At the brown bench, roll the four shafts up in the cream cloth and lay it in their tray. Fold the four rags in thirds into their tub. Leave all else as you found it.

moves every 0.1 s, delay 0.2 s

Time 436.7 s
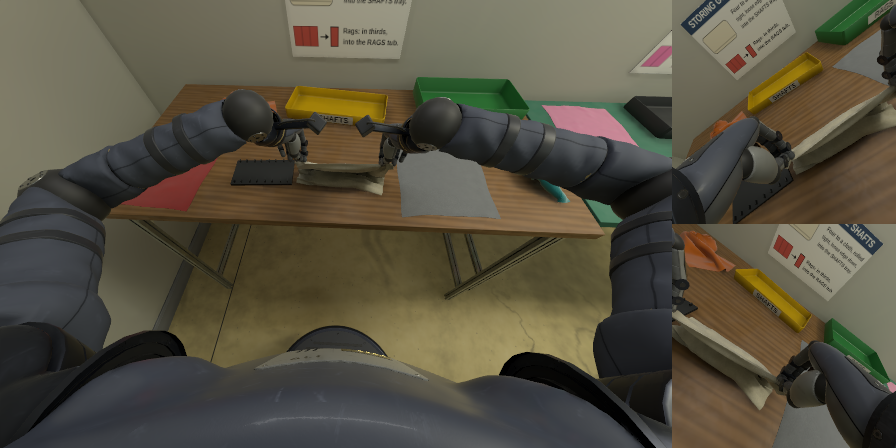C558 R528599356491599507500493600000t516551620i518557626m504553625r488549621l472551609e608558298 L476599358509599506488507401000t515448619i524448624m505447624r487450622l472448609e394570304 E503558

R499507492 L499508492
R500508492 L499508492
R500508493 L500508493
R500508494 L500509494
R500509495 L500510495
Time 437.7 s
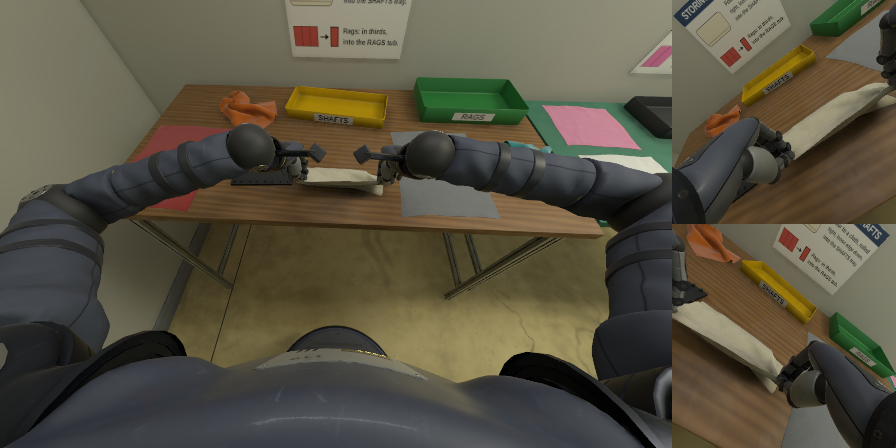C558 R528608349491599507500493600000t516551620i518557626m504553625r488549621l472551609e610563296 L476608352509599506488507401000t515448619i524448624m505447624r487450622l472448609e392574300 E503558

R500509497 L499509497
R500508498 L500509497
R500508498 L500508498
R500508498 L500508499
R500508498 L500508499
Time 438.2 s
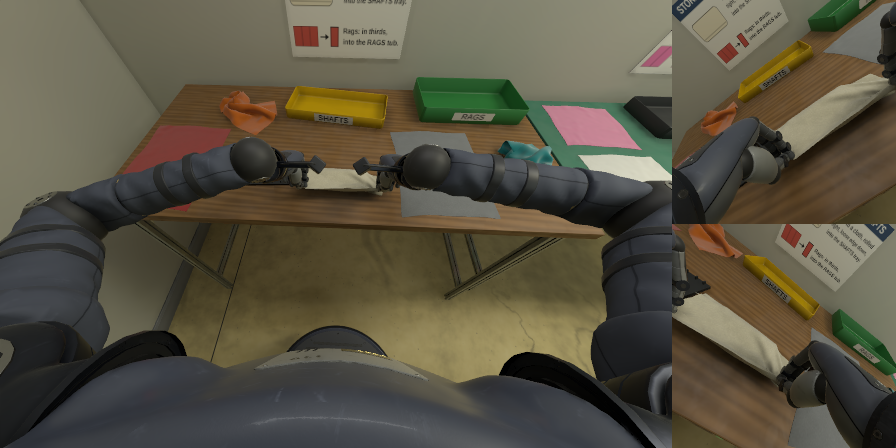C558 R528613348491599507500493600000t516551620i518557626m504553625r488549621l472551609e610566295 L476613350509599506488507401000t515448619i524448624m505447624r487450622l472448609e391577298 E503558

R500507499e500500500 L500508498
R500508499 L500508498
R500507499 L500508499
hold
hold
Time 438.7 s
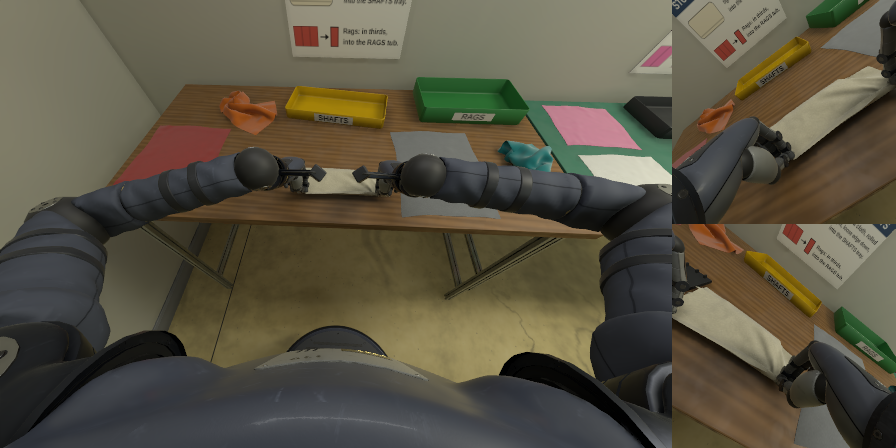C558 R528617347491599507500493600000t516551620i518557626m504553625r488549621l472551609e610567295 L476617349509599505488507401000t515448619i524448624m505447624r487450622l472448609e391579297 E503558

R500500500
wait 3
R500502500 L500503498
R500505500 L500505497
R500506499 L500506497
R500505499 L500506497
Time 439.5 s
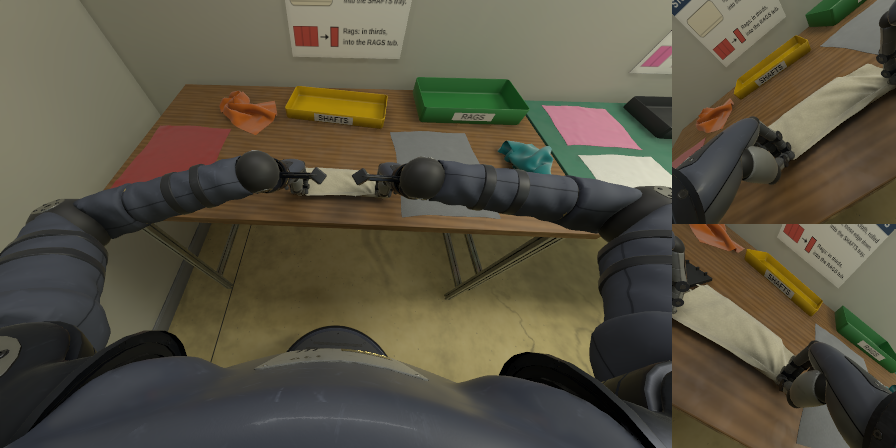C558 R528618347491599507500493600000t516551620i518557626m504553625r488549621l472551609e610568295 L476619349509599505488507401000t515448619i524448624m505447624r487450622l472448609e391580297 E503558

R500505500 L500505498
R500504500 L499504499
R500504500 L500503499
R500503500 L500503499
hold
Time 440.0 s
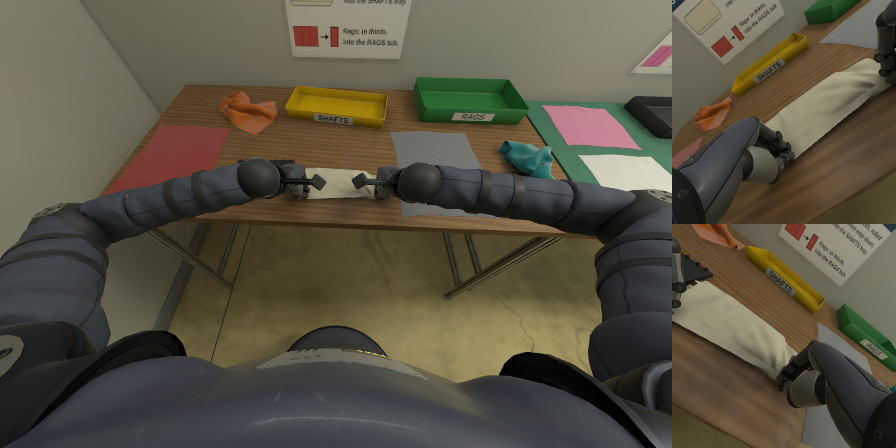C558 R528621347491599507500493600000t516551620i518557626m504553625r488549621l472551609e610569295 L476621348509599506488507401000t515448619i524448624m505447624r487450622l472448609e391581296 E503558

L500501500
Le499497501
hold
hold
hold
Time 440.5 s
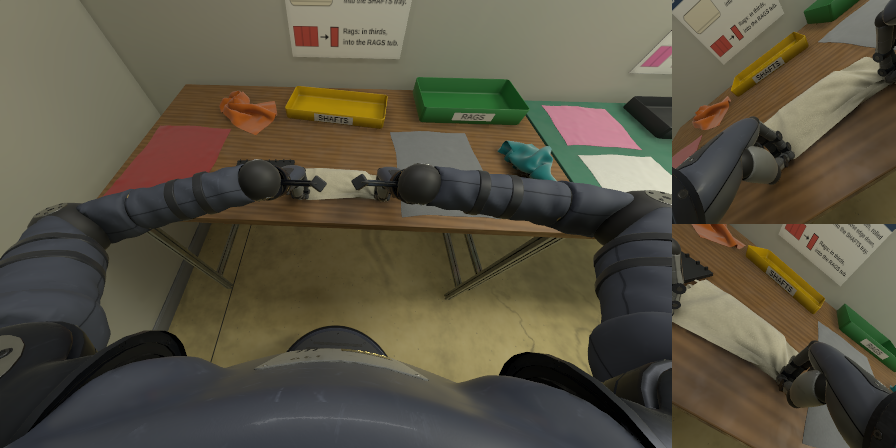C558 R528621347491599507500493600000t516551620i518557626m504553625r488549621l472551609e610570295 L476622348509599506488507401000t515448619i524448624m505447624r487450622l472448609e391580296 E503558

R501501499497500500500t502516491 L500501498497500500500t503485492m500506498
R502501499493500500500t501506497i502487495m500497498r500503500l500503500 L501501497493500501500t502495498i497507497m500502499r500497500l500497500
R501500499491500500500t500489503i502499498m500506500r500507500l500509500 L501500498491500501500t501512504i498496500m500494501r500493500l500492500
R500500498491500500500t499484505i501502500m500506501r500510500l500507500 L501499498492500501500t500517505i498494501r500490500l500493500
R500499499493500500500t499477505i500509500m500512501r500508499l500509500 L500499498493500501500t501524505i499490501m500488502r500492499l500492500
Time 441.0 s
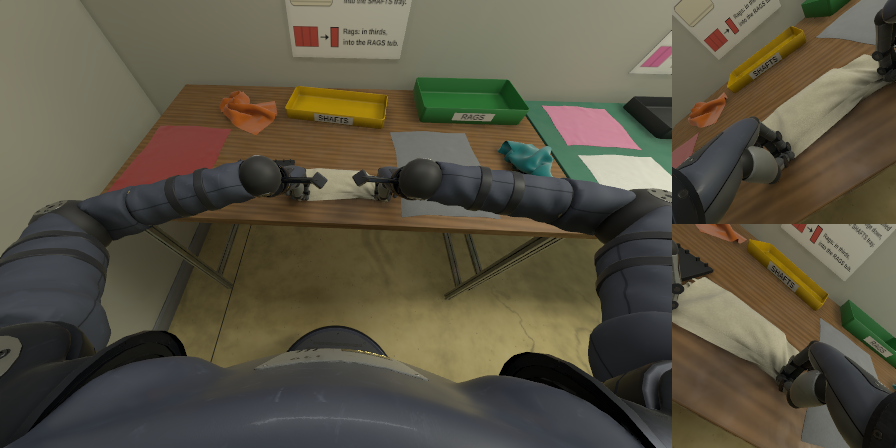C558 R528621346491600499500501600000t516550620i521557625m504554624r488552621l472555609e609568295 L476622347508600497488498401000t515450620i523446625m504446624r487447622l472445609e392579298 E503558

R500498499494500500500t499485503i501506501m500506501r500507500l500506500 L500499498494500501500t501513503i499495501m499493502r500494500l500495500
R500498499495500500500t500490500i501507500m500510500r500508501l500508500 L500499499495500501500t500509501i499492500m499488501r500492500l500493500
R500499499495500500500t500497500m500504500r500507501l500506500 L500500499495500501500m499490501l500493500
R500500496m500502500 L499501497m500491501
R500500494 L499501494
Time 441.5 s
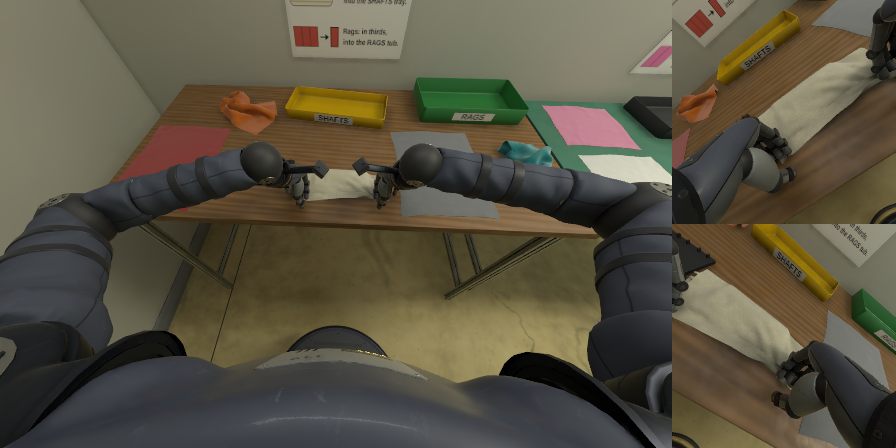C558 R528621345491599487500513599024t515527624i521565625m504567625r488565622l472567609e608567297 L476621346506599487488487401023t515472625i521435625m504433624r487434621l472433609e394578300 E503558

R500500493 L499501492
R500501493e502497499 L499502492m500498501
R500501493499500500500 L499502492499500500500m500500501
R499500493 L500502492m500501501
R499500493 L500502492m500502501
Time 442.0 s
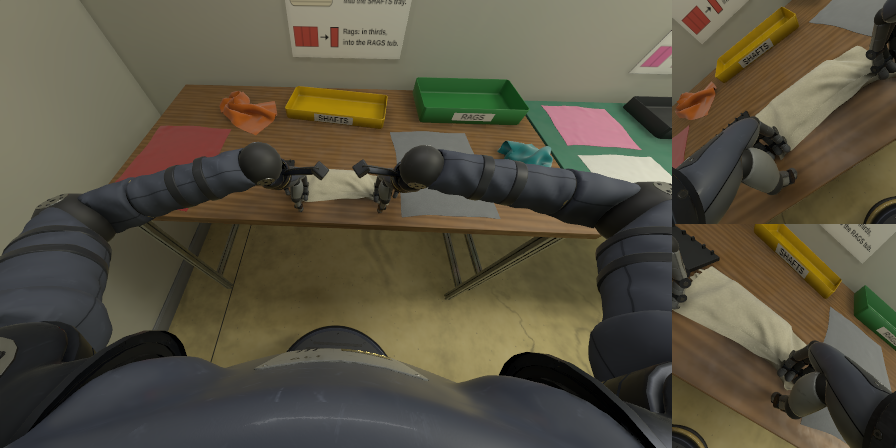C558 R528621342491599487500513599024t515527625i521566625m504567625r488567622l472568609e609567296 L475621343506599486488487402027t515473625i521433625m504429625r487433621l472431609e393578299 E503558

R500500493 L500503492m500502501
R500500493 L499503492499500500500m500502501
R499500493 L499502492m500502501
R499497495501500500500 L499498493501500500500
R500493496503500500500 L499495495503500499500
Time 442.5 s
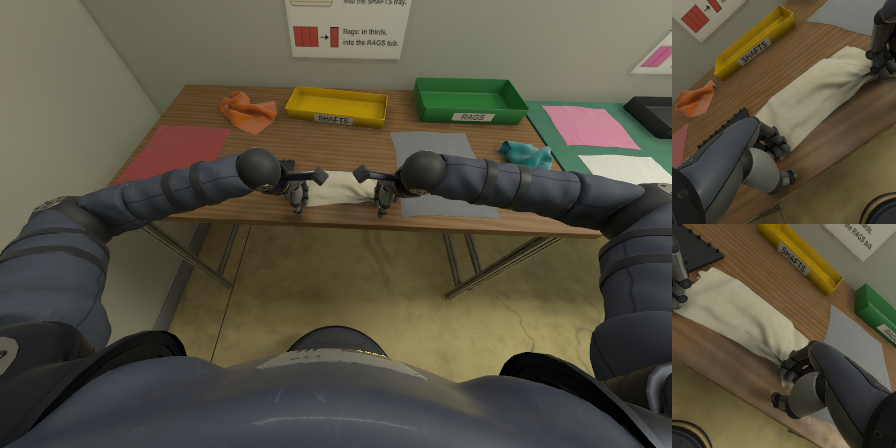C558 R528621338491599486500514599024t515527625i521566625m504567625r488567622l472568609e610567295 L475621339506599485488486402025t515473625i521433625m504433626r487433621l472431609e392579298 E503558

R500490497505500500500 L499492496504500499500
R500491497505500500500 L500491496504500499500m500500499
R500494498 L501494498503500500500
Lm500500499
hold
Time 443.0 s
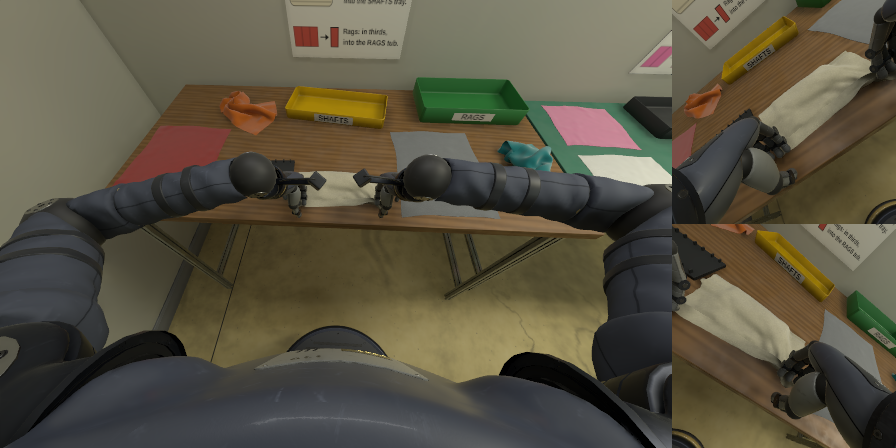C558 R528617337491599492500508600024t515527625i521566625m504567625r488567622l472568609e611566295 L475618337507599492488493401025t515473625i521433625m504433626r487433621l472431609e390578297 E503558

hold
hold
hold
hold
hold
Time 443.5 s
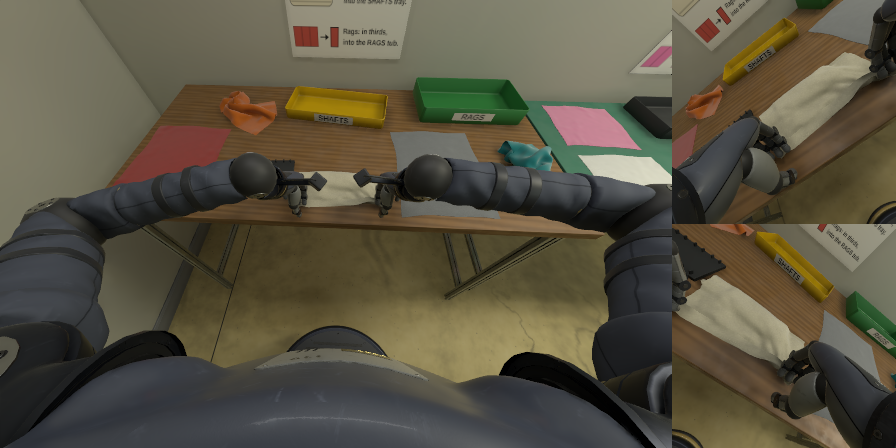C558 R528617337491599492500508600024t515527625i521566625m504567625r488567622l472568609e611566295 L475618337507599492488492401025t515473625i521433625m504433625r487433621l472431609e390578297 E503558

hold
hold
hold
hold
hold
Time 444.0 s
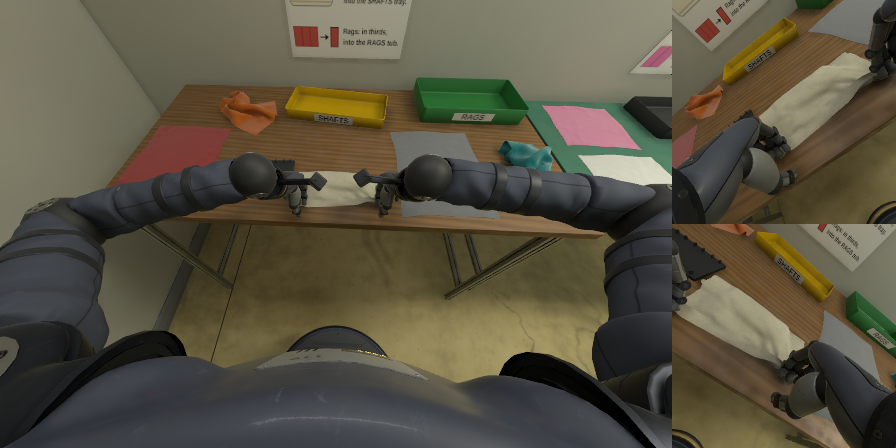C558 R528617337491599492500508600024t515527625i521566625m504567625r488567622l472568609e611566294 L475618337507599492488492401025t515473625i521433625m504433625r487433621l472431609e390578297 E503558

hold
hold
hold
R500493504501499500500t500499500i500501500m500501500r500501500l500501500 L499492505t500501500i500499500m500499500r500499500l501499500
R500487508501498500500t500496500i500503500m500503500r500503500l500504500 L499486510501500500500t500504500i500496500m500496500r500496500l501496500e501489506
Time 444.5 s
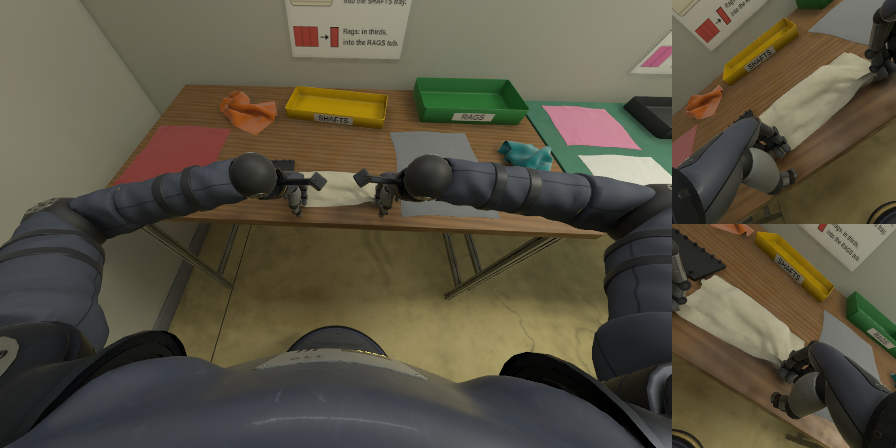C558 R528617337491599492500508600024t515527625i521566625m504567625r488567622l472568609e611566294 L475618337507599492488492401025t515473625i521433625m504433625r487433621l472431609e390578297 E503558

R500486511502498500500t500492500i500508500m500508500r500508500l500508500 L500486513502500500500t500507500i500492500m500492500r500492500l500492500e501490506
R500490513502499500500t500497500i500503500m500503500r500503500l500503500 L501490515503500500500t500503500i500497500m500497500r500497500l500497500
R500494515503499500500t500491500i500509500m500509500r500509500l501508500 L501493517503501499500t500509500i500491500m500491500r500491500l500491500
R499496516503499500500t500497500i500503500m500503500r500503500l501503500 L501496519503501499500t500503500i500498500m500498500r500498500l500498500
R499497516503500500500t500489500i500510500m500510500r500510500l500511500 L500498519503501500500t500510500i500490500m500490500r500490500l500491500
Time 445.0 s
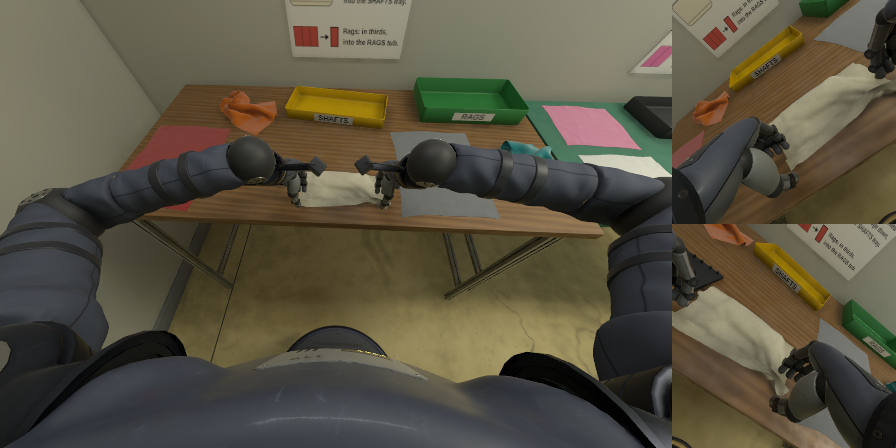C558 R528612343492600495497504600037t515521625i521573625m504573625r488574622l472575609e610563296 L476612344508600495488496401038t515479625i521427625m504427625r487426621l473424610e391575299 E503558

R499498516503500500500t500498500i500502500m500502500r500502500l500502500 L501498519503501500500t500502500i500498500m500498500r500498500l500499500
R500500517t500491500i500509500m500509500r500509500l500509500e498498503 L501499519t500510500i500491500m500491500r500491500l500491499
R500501518t500498500i500502500m500502500r500502500l500502500e497497504 L501501520501500499500t500502500i500498500m500498500r500498500l500498499
R499502518501500500500t500490500i500510500m500510500r500510500l501506499e495498505 L501502520t500510500i500491500m500490500r500490500l500490498
R499503518t500497500i500503500m500503500r500503500l500502499 L501503520t500503500i500497500m500497500r500497500l500497500
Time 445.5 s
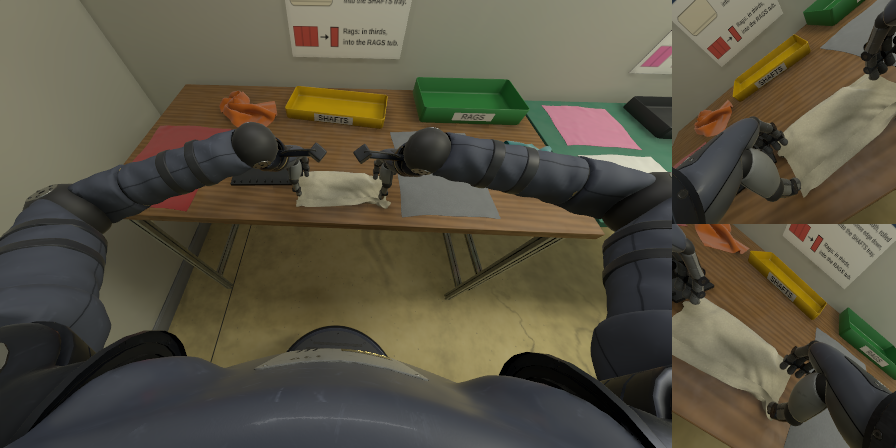C558 R527611352492600499496501600058t515511625i521583626m504584625r487584622l472587610e608563298 L476611355508600499486500401058t515490625i521417626m504417625r487416622l472414609e393574301 E503558

R499503519t500490500i500510500m500510500r500510500l500507498 L501503520t500510500i500490500m500490500r500490500l500492498
R500503517 L501503518
R500502510 L500501511
Rl500502499 L500500504
R500499500l500502499
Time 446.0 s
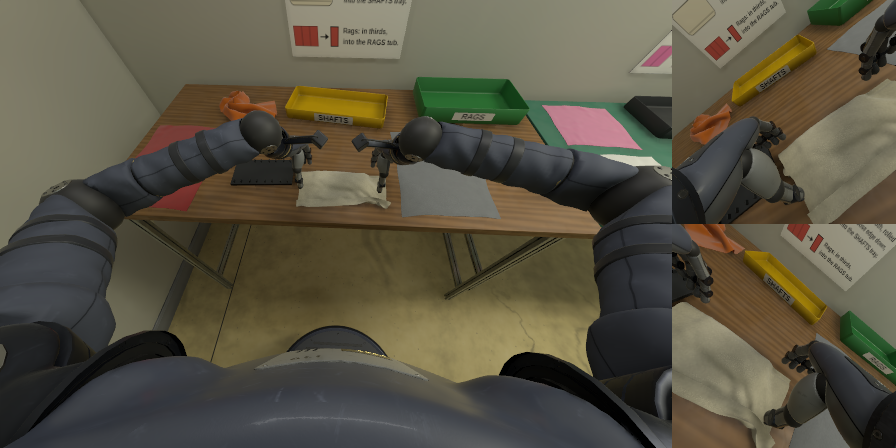C558 R527612360492600499496500600079t515500625i521594626m504594626r487595622l472593608e605563300 L476613364508600498486499401079t515500625i521406626m504406625r487405622l472405607e397575303 E503558

Rl500503499
R500500499500500501500t500502500i500497500m500496500r500497500l500493502 L500501498t500499500i500503500m500504500r500504500l500507502
R495502495502499502500t500509500i500491500m500495500r500491500 L500502493501501499500t500491500i500509500m500505500r500505500
R489503489503498503500t500510500i500489500m500492500r500489500l500491502 L501503486502502497500i500511500m500508500r500508500l500510502
R486503486504497504500t500510500i500490500m500488500r500489499l500493500 L501503482503502496500t500491500i500511500m500512500r500512500l500507501
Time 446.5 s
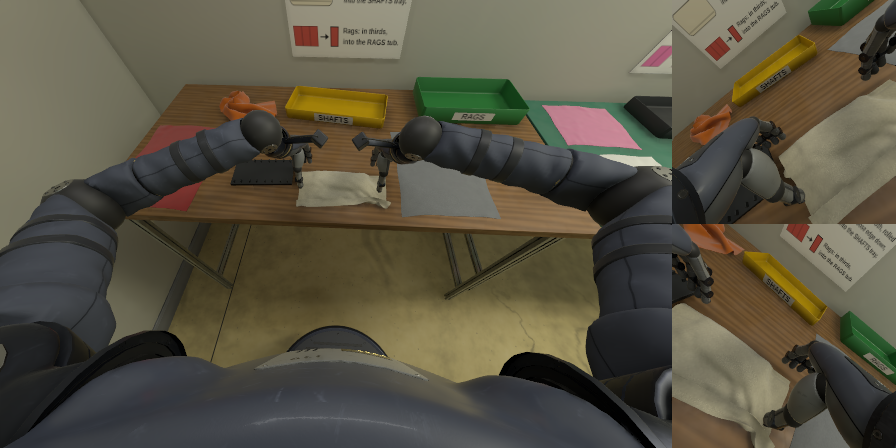C558 R527612360491600500496500600077t515501625i521592626m504592626r487593622l472591608e605563300 L476613364509600499486500401077t515500625i521408626m504408625r487407622l472409608e397575304 E503558

R486502486504497504500t500509500i500489500m500488500r500489500l500491500 L501503482503502496500t500492500i500511500m500512500r500512500l500510500
R487503486504498504500t500509500i500488500m500488500r500488500l500488500 L501504483502503496500t500492500i500511500m500512500r500512500l500512500e488502489
R487504487504498504500t500502500i500495500m500494500r500495500l500494500 L502504483502503496500t500492500i500512500m500512500r500512500l500511500e488501489
R487504487504497504500t500502500i500494500m500494500r500494500l500495500 L501504482502502496500t500491500i500513500m500512500r500512500l500512500
R488504487504497503500t500503500i500493500m500494500r500495500l500495500 L501504483502502496500t500490500i500513500m500512500r500512500l500512500
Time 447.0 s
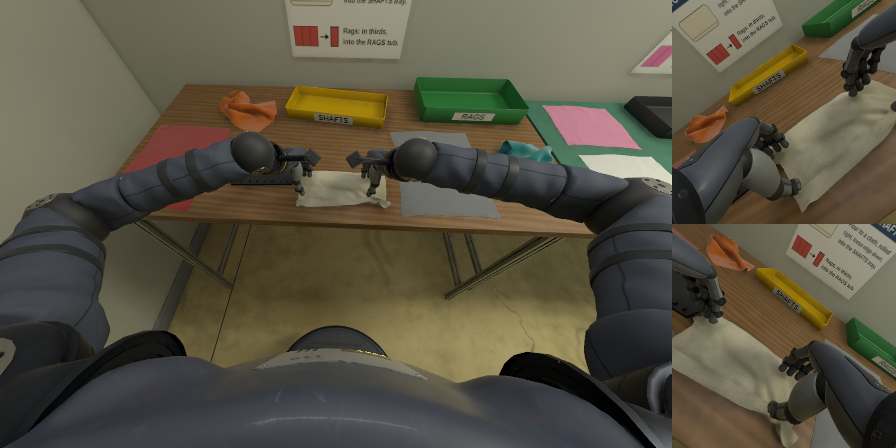C558 R519614353483598507492491599043t515516625i521573626m504575626r487574622l472575609e606568298 L477615354516599504482507402043t515485625i521428626m504426626r487426622l472427609e390577297 E503558

R492504492t500504500m500494500r500495500l500495500 L501505490t500488500i500507500m500511500r500511500l500505500
R497506497t500506500i500493500m500494500r500494500l500495500 L501506497t500487499i500506499m500506499r500506500l500505500
R500507500500500501500t500506500i500493500m500494500r500495500l500495500 L500507500t501495499i500504499m500502499r500504500
R501507500t500506500i500493500m500494500r500494500l500495500 L500507501t501487496i500509498m500504499
R500506500t500507500i500493500m500494500r500494500l500495500 L500506500t500498499i500501500m500500501
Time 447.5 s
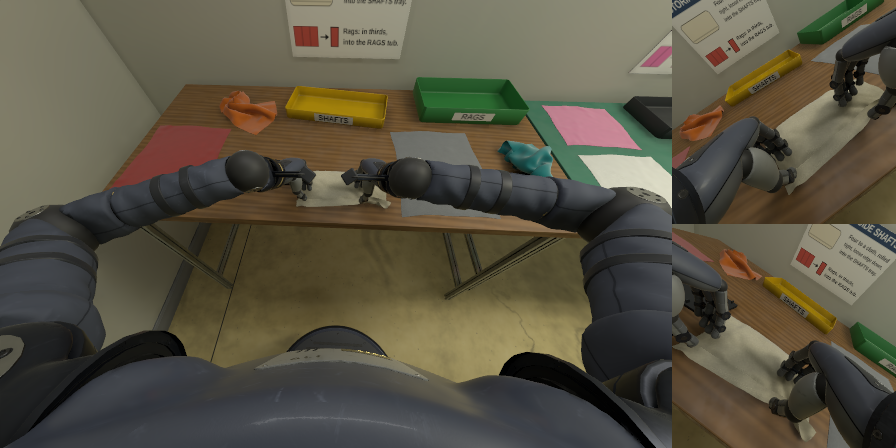C558 R515617349480597510489487599029t515522625i521564626m504566626r487566622l472568609e606571297 L478618349520598505480509402013t515469624i521441625m504440625r487440622l472438609e388579294 E503558

R500505500t500507499i500495499m500494499r500494500l500495500 L500505500t501488496i500504498m500503499
R500505500t500507499m500494499r500494500l501495500 L500504500t500503502i500496501m500500501
R500504500t500506500m500496500l501496500 L500503500t500498500i500501500m500502499
R500503500 L500503500t501491496i500505498m500504498
R500502500t500504500l500499500e500497501 L500503500t500502501i500498501m500499500
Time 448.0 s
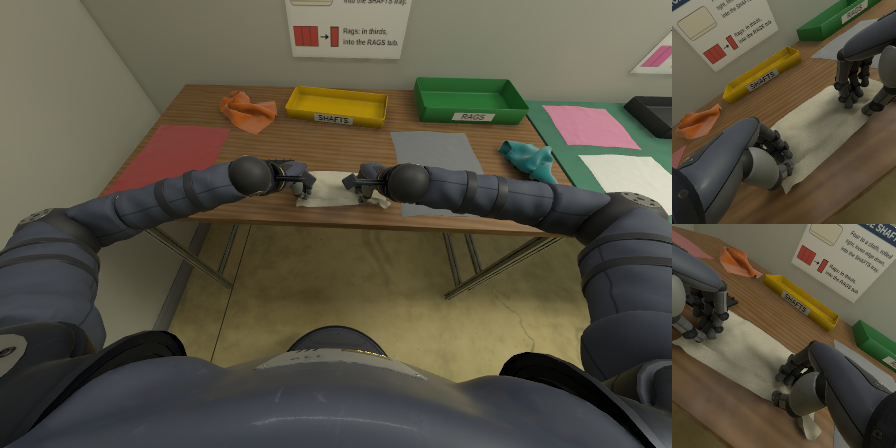C558 R515620350480597510490487599010t515531624i521556625m504557625r487557622l473560609e606573296 L478620350520598505480509402005t515463623i521444625m504442625r487441622l472439609e388580293 E503558

R500502500t500505499i500499500m500498500r500497500l500496500 L500503500
R500502500t501515495i499493498m500495498r500494500l500494500 L500503500
R500503499t503522491i499488496m501493497l500494500 L500503500
R500503500t502517493r500496500l500496500 L500503499
R500502500t501508497i499494498m500498499
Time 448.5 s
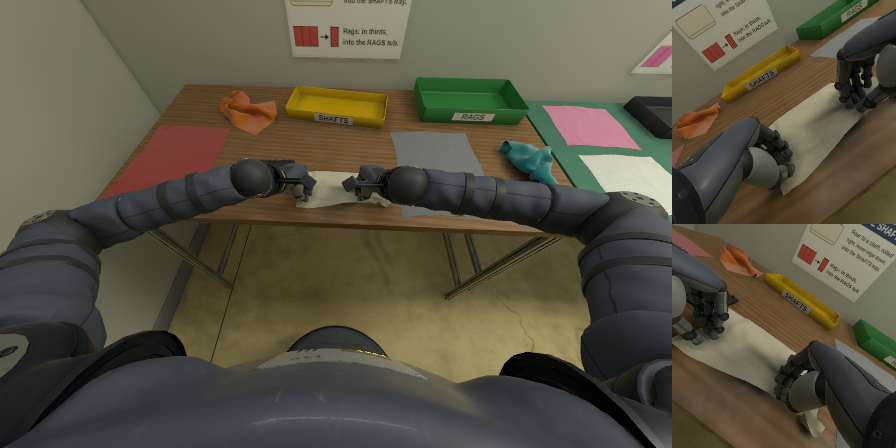C558 R515621350479597511489487599000t515544622i521553624m504552624r487552622l472554609e606573297 L478622350520598505480509402007t515464624i521442626m504442625r487441622l472439609e388581293 E503558

Rt501504499i499495498m500499500r500498500 Lt499501501
Rt501500500i500497499m500500501l500499500 Lt499502501
Rt500496502i500499500m500501501
Rl500499500 L500503500500500500500m500500501
R500501500499500500500 Lt499507501i500497500m500496501r500497500l500497500
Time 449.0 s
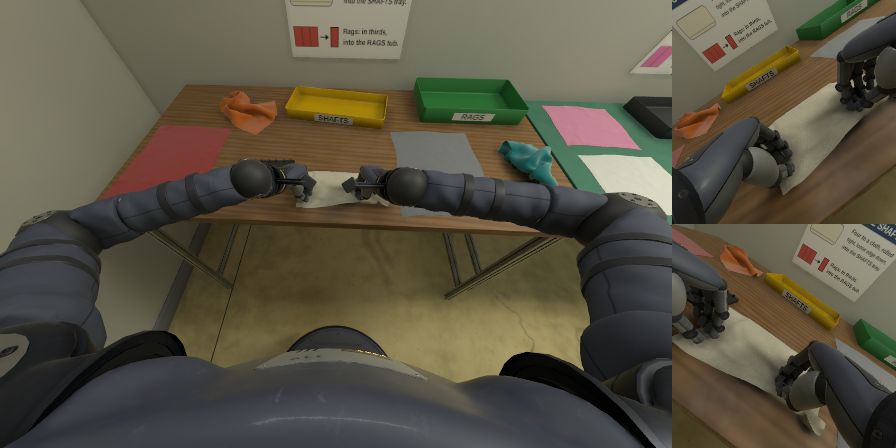C558 R515621350480597511489487599000t515542622i521553625m504551624r487550622l472551609e606573297 L478622350520598505480509402006t515463624i521442626m504442625r487441622l472439609e388581293 E503558

R500501499497500500500t501497500i500502500m500503500r500504500l500504500 L499503499498500500500
R500501498496500500500t500493501i500507501m500508501r499513502l500510500 L499503497t500511501i500494500m500492501r500494500l500495500
R500501497497500500500t500492501i500509501m500510501r499512500 L499503497498500500500t500511501m501492501
R500500497498500499500t500493501i500508500m500509501r500510500l500507500 L499503496498500501500t500513500i500495500m501491500r500495500l500495500
R501501498498500500500t500493501i500507500m500510501r500507499l500507500 L498503496498500501500t499513500i500496500m500492500r500496500l500496500
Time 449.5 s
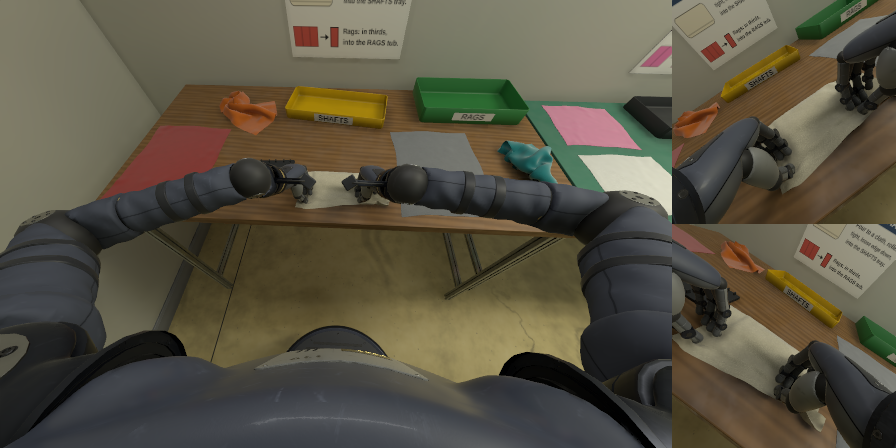C558 R515621349480598507489491599009t515535624i521559625m504558625r487558622l472559609e606572297 L478622349520598504480508402017t515468624i521437626m504436626r487436622l472434609e388581293 E503558

R500501498498500500500t500493500m500509500r501507499l500508500 L499503496498500500500t499514500i500495500m500492500r500495500l500495500
R500501497498500500500t500490500i500505500m499511500r500506500l500508500 L499503496498500500500t499513500i500495500m500493500r500496500l500496500
R500501497t500489500i500504500m499511500r500505500l500506500 L499503496t499514500i500494500m500491500r500494500l500494500
R501501497499500500500t500488500i500506500m499511501r500505500l500506500 L499503496t499512500r500495500
R501500497t500490500i500506500m500510500r500506500l500507500 L499503496499500500500t499512500i500494500m499493500r500492500l501494500
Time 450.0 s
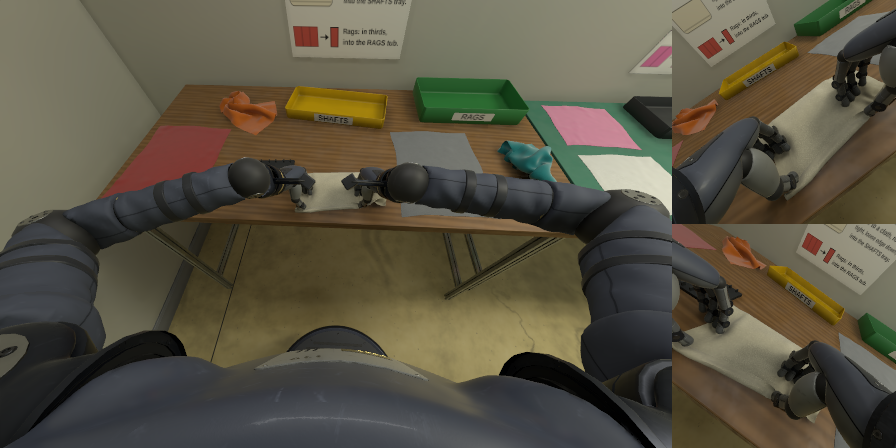C558 R515622347480598504489494599029t515525624i521567625m504571624r487568622l472570609e606572297 L477622347519598501480505402039t516481623i521430626m505425625r487429622l472427609e387581293 E503558

R501500497499500500500t499491500i500505500m500509500 L499502496t499511500r500493500
R501500498499500500500i500506500m500509500r500506500l500506500 L498502496499500501500t498512500i500494500m499494500r501491499l500494500
R500500498 L498503496r500495500
R500500498499500500500t500499501m500503501 L499503496499500500500t499500501i500503500m500499500r500504500l500502500
Rt500501501m500500501 Lt500486500i500509499m500505500r500509500l500506500
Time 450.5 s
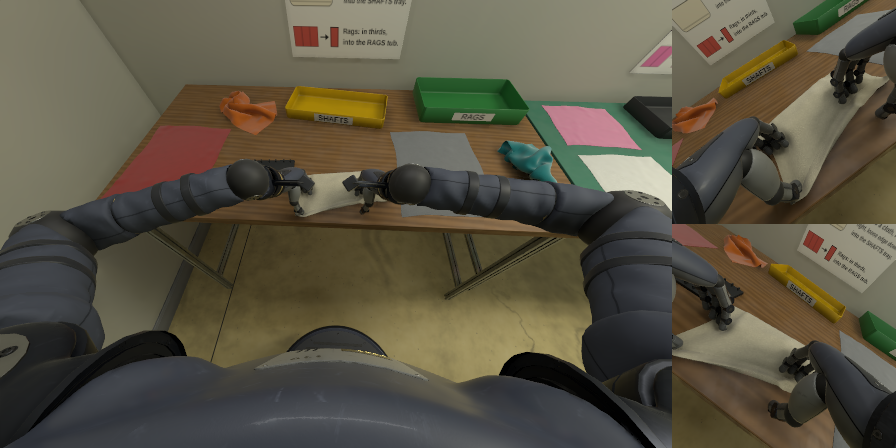C558 R516622345480598502489495599050t515515624i521576625m504583625r487577621l472579609e606572297 L477622346519598500480504402058t515491623i521422626m504416625r488418621l472419610e387580292 E503558

Rm500498500 Lt501474497i500515497m501509499
R500501500t500502500m500497500 Lt502468494i500515497m501510499
Rm500495500 Lt501481496m500509499r500505500l500505500
Rm500495500 L500502499t499515503i500487502m500501501r500496501l500496500
Rt500502500 Lt498525505i500481503m499495502r499492501l500493500
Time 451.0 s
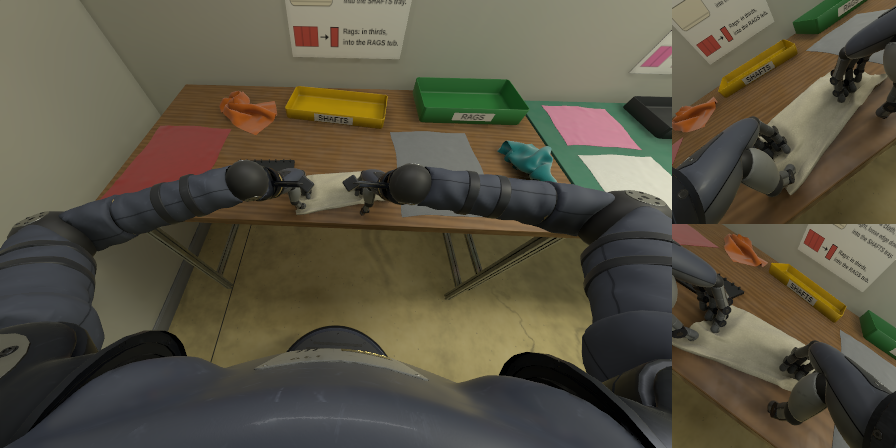C558 R516622345480598502489496599049t515515625i521577625m504581625r487578621l472580609e606572297 L477622345519598500480504402014t517461619i521440623m504425624r488427621l472426610e387581292 E503558

Lm500494501r499490500
Rt501502500 Lm500494501r499491500
Lt499508501r500498500
Lt499508501m500497501r500502500
hold
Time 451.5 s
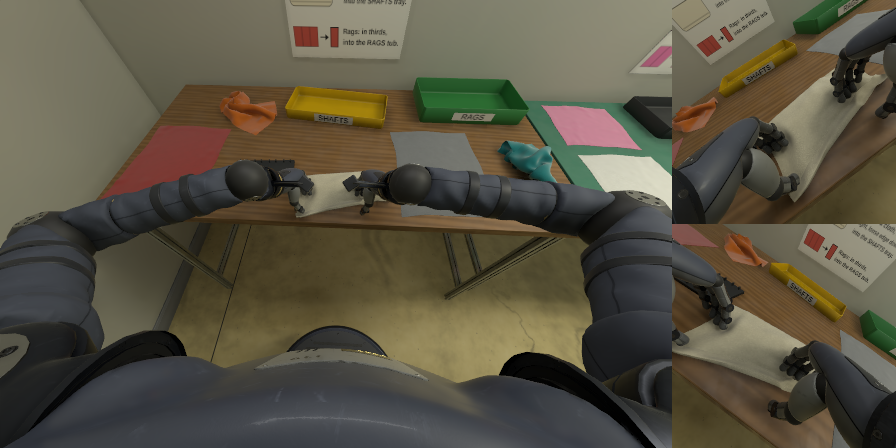C558 R516622345480598502489496599047t515516625i521577625m504578625r487578621l472580609e606572297 L477622345519598500480504402046t516482624i521421626m504421625r487417622l472419610e387580292 E503558

Rt500502499 Lt499507500
Lt499507500
hold
Rt500499500 Lt499506500
hold
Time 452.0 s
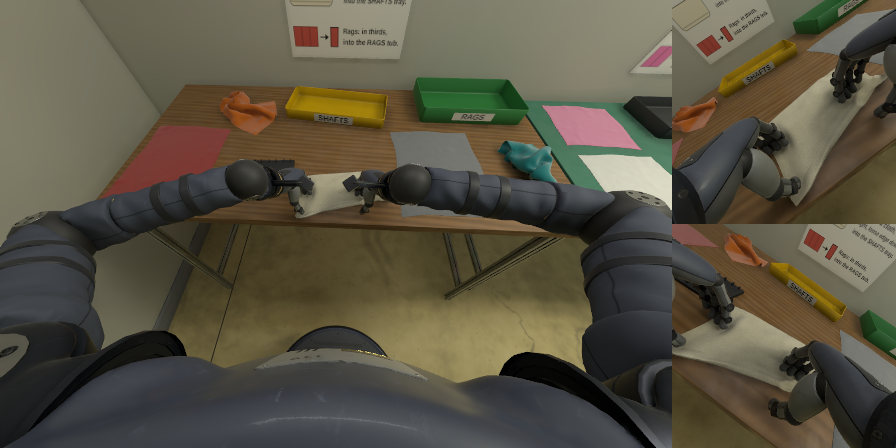C558 R516622345480598502489496599044t515518624i521577625m504577625r487578621l472580609e606572297 L477622345519598500480504402050t515486625i521421626m504420625r487420622l472419610e387580292 E503558

hold
R500495500 L500499499
R500491500 L500494499m499499500
R501488503 L500489501t499502500
R503488505t500495500i500504500m500504500r500504500l501505500 L500487503t500502500i500495500m500496500r500496500l501495500
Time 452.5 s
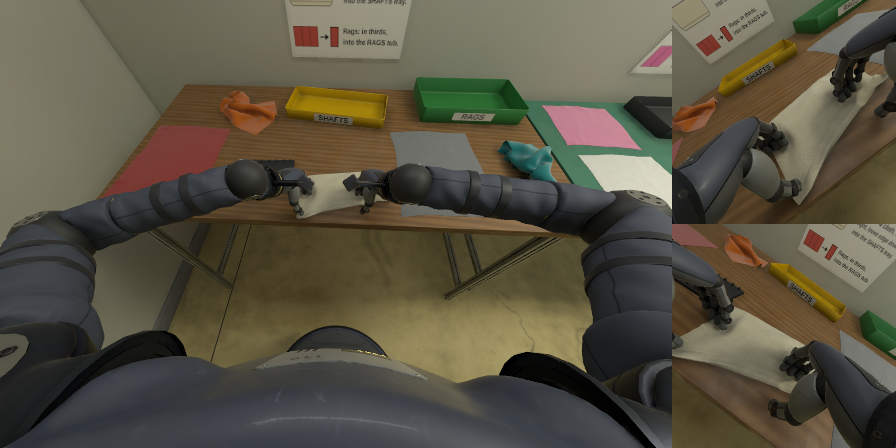C558 R516620344480598502489496599045t515517624i521577625m504577625r487578621l472580609e607571297 L477621345519598500480503402056t515490625i521421626m504419626r487420622l472419610e387580292 E503558

R506488510499498498500t500493500i500506500m500506500r500506500l501506500 L500488507499497502500t501500500
R508489514498496497500t500496500i500504500m500504500r500504500l500503500 L500489511499494503500t501502500i500494500m501495500r501495500l500494500
R510491519498496496500t500491500i500509500m500509500r500509500l500507499 L501490515498493504500t500504500i500494500m500494500r501493500l500496499e511494515
R511493521498496496500t500497500i500503500m500503500r500503500l500503500 L500492516498493504500m500496500r500495500e514493516
R511496523499496497500t500490500i500509500m500509500r500509500l500508498 L500495517499493503500t500507500i500494500m500494500r500493500l500494498e512496513
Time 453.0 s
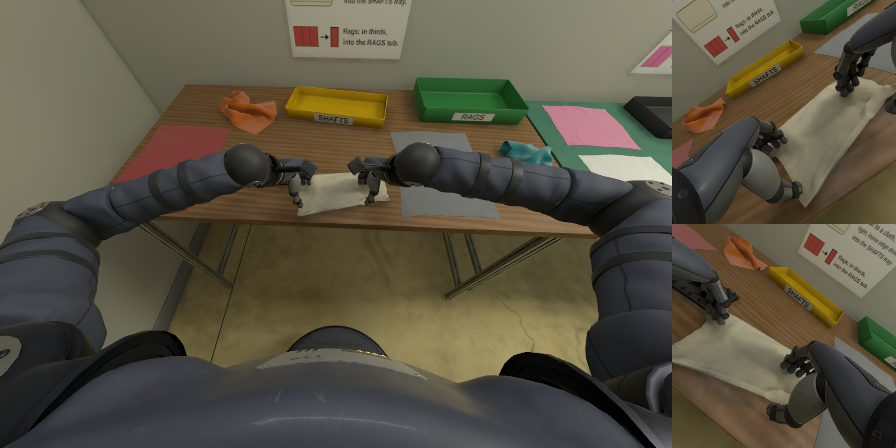C558 R519614349483599499486498599056t515512624i521582625m504582625r487583621l472585610e607567297 L477615348516599499485502401062t515492625i521415626m504414626r488415622l473412609e389578295 E503558

R511498524500497498500t500497500i500502500m500502500r500502500l500501500e498493503 L500499516500493503500t500504500r500496500l500497499
R511501525501498498500t500491500i500509500m500509500r500509500l500507497e498493503 L500501517500493503500t500507500i500493500m500493500r500493500l500494498
R510502523501498498500l500505498 L500502516500493502500l500496498
R506502514 L500501510
R502500505 L500500503501499501500
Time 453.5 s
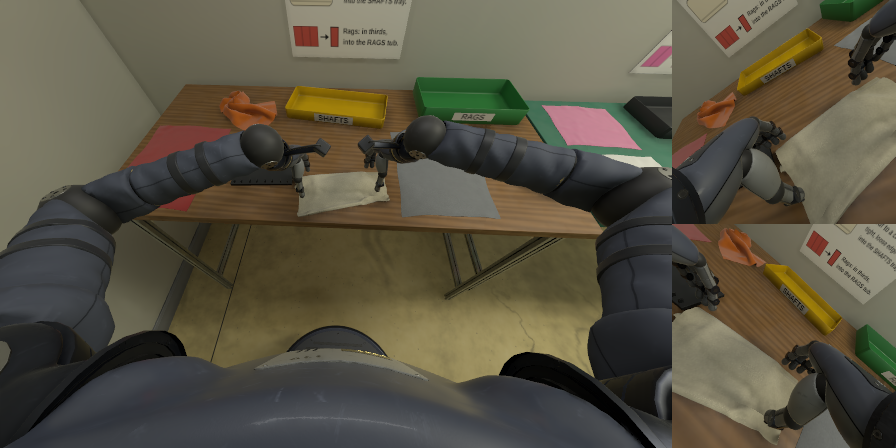C558 R525614363489599498479500598080t515499624i521595626m504595625r487595622l473594607e606562299 L476614358511599499500499400082t515502625i521404626m504405626r488404622l472404607e396576303 E503558

hold
hold
R500500500500500499500 L500500500
hold
hold
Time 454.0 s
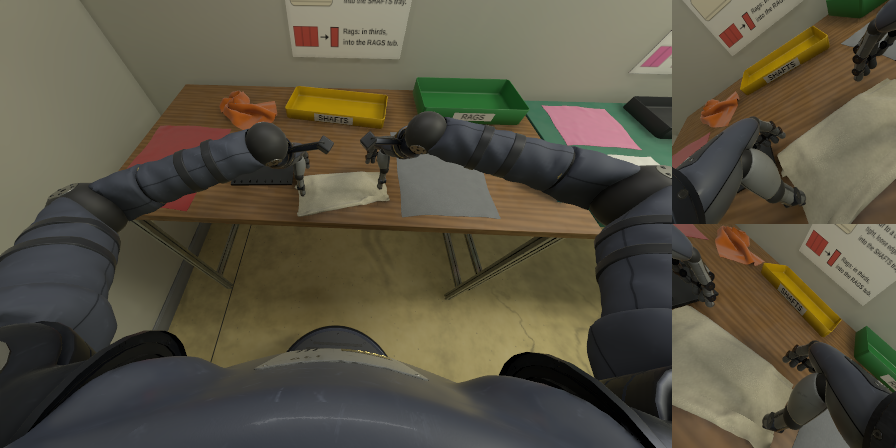C558 R526614364490599498479500598084t515498624i521596626m504596625r487597622l472597606e606562300 L476614359510600500501500400084t515503625i521404626m504404626r487403622l473406607e397576303 E503558

hold
hold
hold
R499504499t500499500 L500504500t500499500i500501500m500502500r500502500l499498499
R499508498501501500500i500501500m500501500r500501500l500501500 L499508501t500497501m500500499r500505500l499500500
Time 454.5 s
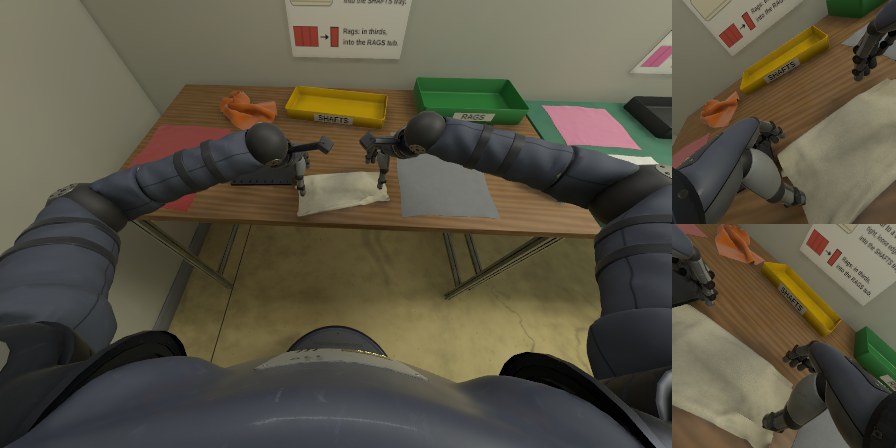C558 R526614364490599498479500598084t515498624i521596626m504596625r487597622l472597606e606562300 L476614359510600500501500400084t515503625i521404626m504404626r487403622l473406607e397576303 E503558

R499509497 L499510501500500501500t501486501i500506501m500503500
R499509497500502499500 L499509501t500497500i500503500m500505500r500505500l499501500
R499509497500502499500 L500509501501500501500
R499509498 L499509501t500502499i500500499m500504500
R500507499l500502499 L499507500i500502499
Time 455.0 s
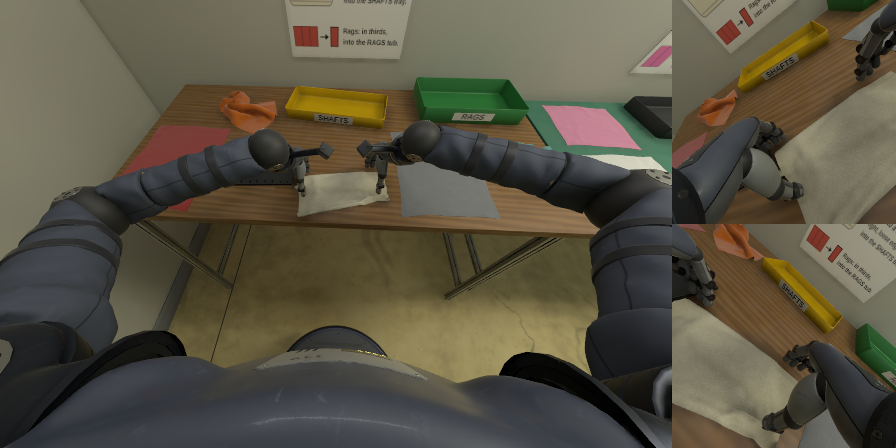C558 R525618363491600499482500598085t515497624i521597626m504597625r487597622l472596606e605565300 L476618360509600501501501400073t515497625i521408626m504409626r488410622l473411609e397578302 E503558

R500505499500501500500 L500505500t500499500i500501500
R500503500 L500504500t500490500i500506500m500504499
R500503500 L500504500t500499500i500501500m500500499
R500504500 L500504500t500495500i500504500m500502500r500506500l499502500
R500504500 L500503500t500505500i500498500m500498501r500501500l499496499
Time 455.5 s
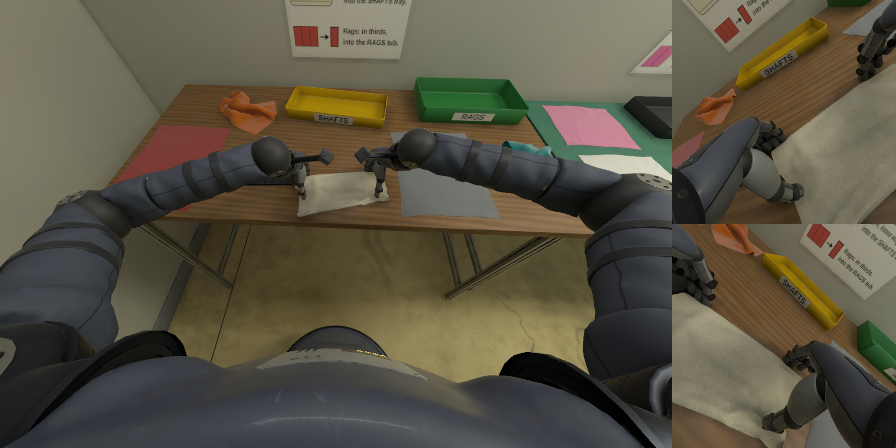C558 R525621363491600499483500598085t515497624i521597626m504597625r487598622l473596606e605566300 L476621360508600501501501400064t515491625i521413625m504413625r488410622l473412610e397580302 E503558

R500502500 Lr500499500
Lt500505499m500498500
L500503500l500498499
Lt500502499
hold
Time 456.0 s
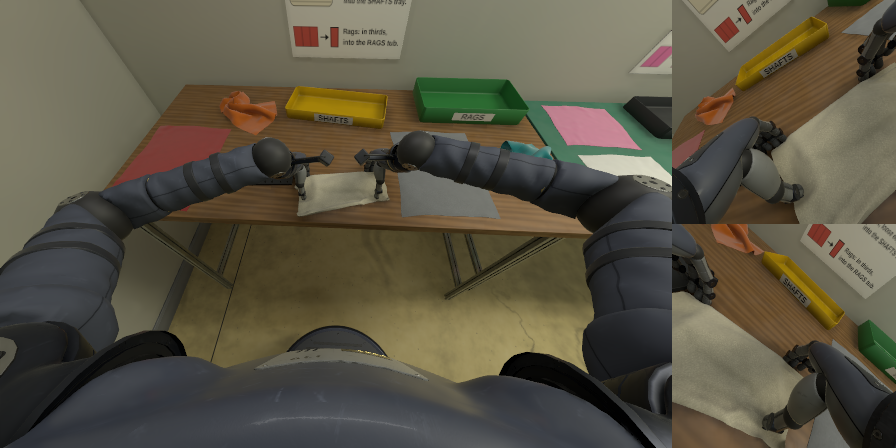C558 R525622363491600499483499598086t515497624i521597626m504597625r487598622l473596606e605567300 L476622360508600502501502400070t515496624i521411625m504412625r488411622l472409609e397580302 E503558

Rt500504500i500496500m500496500r500496500l500498501 Lt500498500m500500501r500504500l500503501
Rt500509501i500497500m500498500r500494500l500497501 Lt500485500i500506500m500503500r500506500l500506501
Rt501520501i500492501m500494500l500497501 Lt501473499i500512500m500507500
Rt501527499i500488501m500492500r500495500l500497501 Lt502470496i500515499m500509499r500504500l500504500
Rt501529497i500485500m500490500r500496500l500497501 Lt502473494i500516498m500512499r500507500l500506500
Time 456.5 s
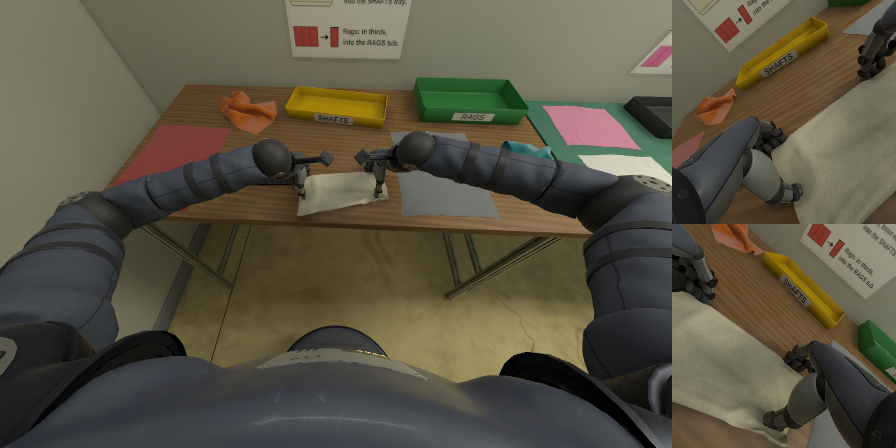C558 R525622363491600499483499598073t515506625i521593626m504595625r487592622l473593608e605567300 L476622360508600502501502400055t515485624i521417626m504414625r488416622l472414609e397580302 E503558

Rt501524495i500484499m500489500r500492500l500493501 Lt501487497m500511499r500511500l500510500
Rt501511497i500488498m500488499r500488500l500488501 Lt500498500m500508500l500507500
Rt500502499i500492498m500487499r500485500l500485500 Lt499509503i500498501m500502501r500503500
Rt499497501i500496499r500489500l499491501 L501501499t498516504i500495502l500499500
Rt499491502i500501500m500498500r500496500l500497500 Lt498517503i500494501m500498501r500498500l500498500
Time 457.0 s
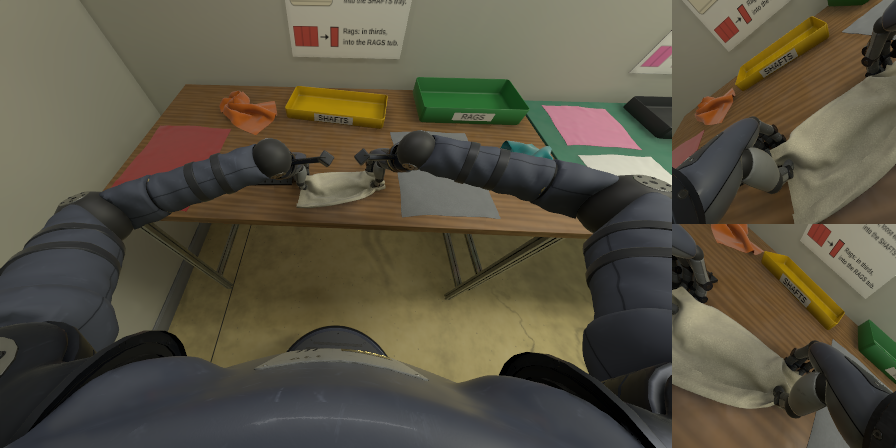C558 R525622363491600499483500598024t517535621i521572625m504577624r487578622l473580609e605567300 L476622360508600502501502400020t517464621i521431624m504427624r488427622l472424609e397580302 E503558

R499500500t499487503i500503501m500501501r500501500l500501500 L501501499500500500500t499509502i500499501m500501502r500502500l500502500
R499500500501500500500t499486502i500505501m500502501r500503500l500502500 Lt500505501i500501500
Rt500495502i500499501m500497501r500498500l500498500 Lt500499501i500505500m500504501r500505500l500504500
Rt500505500i500497500m500499500r500495500l500495500 Lt500498500i500502500m500501500r500506500l500506500
Rt501516497i500492499m500497499 Lt501485497i500508499m500504499
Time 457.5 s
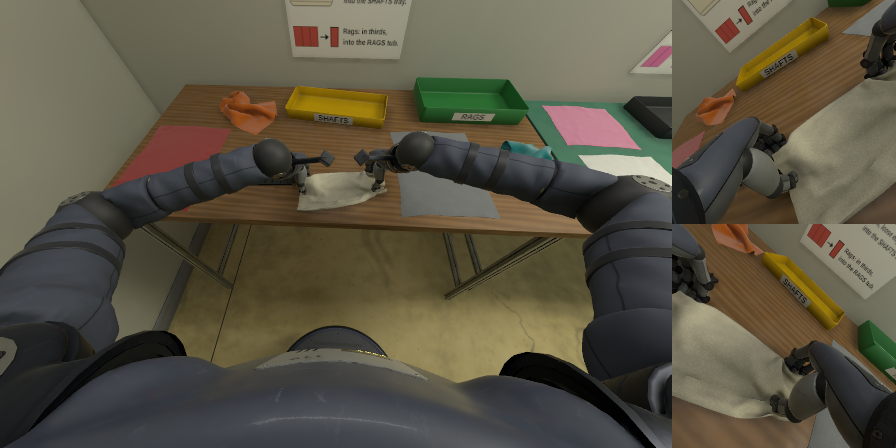C558 R525622363491600500483499598039t515521624i521574625m504575625r487575622l472577609e605567300 L476622360508600502501502400035t515478624i521429625m504427626r488428622l472426609e398580302 E503558

Rt502523494i500489498m500496499r500496500l500496500 Lt503473492i500513497m500508498r500504500l500505500
Rt501514496i500493498r500497500l500497500 Lt503472491i499515496m500509498r500503500
Rt500502500i500498500r500496500l500496500 Lt501485494i499509497r500504500l500504500
Rt499495502r500496500l500496500 Lt499500501i500503500m500503500r500505500l500505500
Rt499493503i500502501m500500501 Lt499505503i500501500m500501501l500505500
